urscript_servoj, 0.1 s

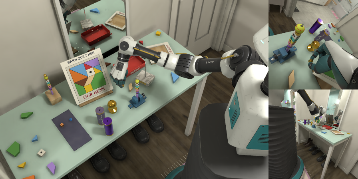R joints 34 31 68 64 -96 -75, 513 -365 899, 0 0 -100, 34 94 0, 2, tips 15 34 124, 16 58 126, 6 44 65, -10 42 57, -22 41 52. Torso joints 406. Base. Camera 353 547 2019, 7 -62 -78, -100 -8 -2
servoj([0.5978, 0.5464, 1.1809, 1.1125, -1.6800, -1.3161])
rq_move(249)
set_thumb([0.015, 0.034, 0.124])
set_index([0.016, 0.058, 0.126])
set_middle([0.006, 0.044, 0.065])
set_ring([-0.010, 0.042, 0.057])
set_little([-0.022, 0.041, 0.052])
set_torso([0.406])
set_base([0.000, 0.000, 0.0000])

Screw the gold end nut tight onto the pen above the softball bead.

servoj([0.5387, 0.6284, 1.4027, 1.2048, -1.6882, -1.0758])
rq_move(255)
set_thumb([0.015, 0.041, 0.122])
set_index([0.017, 0.051, 0.124])
set_little([-0.021, 0.041, 0.052])
set_base([0.000, 0.000, -0.0003])
